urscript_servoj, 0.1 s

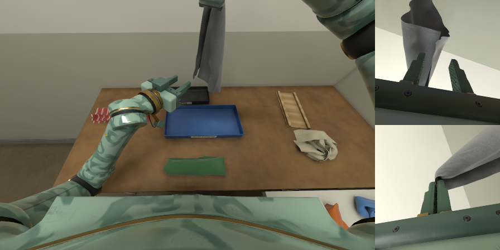R joints 107 17 -70 106 91 -138 46, 568 -65 469, 88 -13 -46, -43 18 -88, 3. L joints 24 17 -35 135 28 -68 36, 484 23 265, 80 -56 -18, 57 82 0, 44. Torso joints 324. Base. Head 0 58. Camera 141 0 545, 53 0 -85, 0 -100 0
servoj([1.8665, 0.3041, -1.2230, 1.8437, 1.5927, -2.4085, 0.8083]) # right
rq_move(249) # right
servoj([0.4259, 0.2920, -0.6065, 2.3482, 0.4836, -1.1924, 0.6298]) # left
rq_move(153) # left
set_torso([0.324])
set_base([0.000, 0.000, 0.0000])
set_head([0.0017, 1.0120])

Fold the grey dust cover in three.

servoj([1.8662, 0.3043, -1.2231, 1.8440, 1.5918, -2.4084, 0.8087]) # right
rq_move(248) # right
servoj([0.4325, 0.2837, -0.6116, 2.3302, 0.4766, -1.1827, 0.6253]) # left
set_base([0.000, 0.000, 0.0003])
set_head([0.0032, 1.0116])
